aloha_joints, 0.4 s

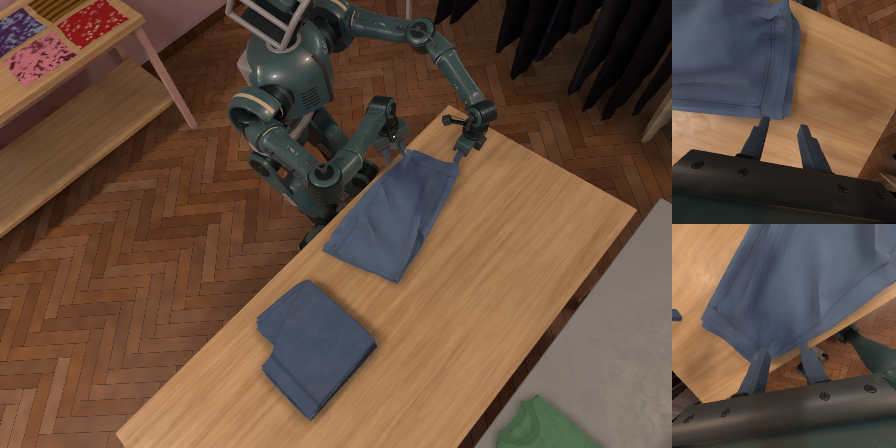R joints 93 23 -95 115 -99 86 -49, 390 -35 923, 18 0 -98, -62 -78 -11, 40. L joints 97 3 -120 43 -56 85 27, 568 70 896, -20 0 -98, 12 99 -3, 40. Torso joints 364. Base. Camera 790 -848 2135, -33 37 -87, 87 47 -12
[1.691, 0.047, -2.096, 0.759, -0.981, 1.475, 0.474, 0.36, 1.621, 0.409, -1.660, 2.010, -1.735, 1.498, -0.854, 0.36, 0.364, 0.000, 0.000, 0.000]

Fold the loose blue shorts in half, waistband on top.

[1.668, 0.034, -2.101, 0.733, -0.976, 1.477, 0.514, 0.36, 1.598, 0.266, -1.701, 1.896, -1.777, 1.464, -1.121, 0.36, 0.364, 0.000, 0.000, 0.000]
